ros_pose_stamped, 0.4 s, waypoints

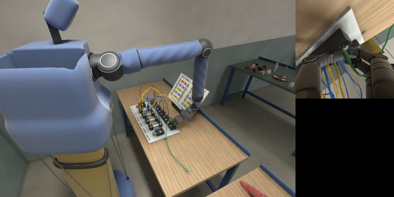R 232 -652 918, -17 80 -57, -86 16 49, 3, tips 0 -13 158, 15 14 162, -15 11 161. Base. Camera -715 -431 1847, 82 -1 -57, -3 -100 -2
pose: {position: {x: 0.2323, y: -0.6521, z: 0.9176}, orientation: {x: -0.482, y: 0.744, z: 0.433, w: 0.163}}
gripper: {position: 0.0034}
thumb: {thumb_x: 0.0000, thumb_y: -0.0135, thumb_z: 0.1581}
index: {index_x: 0.0152, index_y: 0.0143, index_z: 0.1616}
middle: {middle_x: -0.0152, middle_y: 0.0106, middle_z: 0.1608}
base: {forward: 0.0000, left: 0.0000, turn_left: 0.000}

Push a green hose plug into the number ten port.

pose: {position: {x: 0.2331, y: -0.6526, z: 0.9204}, orientation: {x: -0.479, y: 0.743, z: 0.439, w: 0.161}}
gripper: {position: 0.0000}
thumb: {thumb_x: 0.0000, thumb_y: -0.0136, thumb_z: 0.1585}
index: {index_x: 0.0152, index_y: 0.0084, index_z: 0.1600}
middle: {middle_x: -0.0152, middle_y: 0.0087, middle_z: 0.1594}
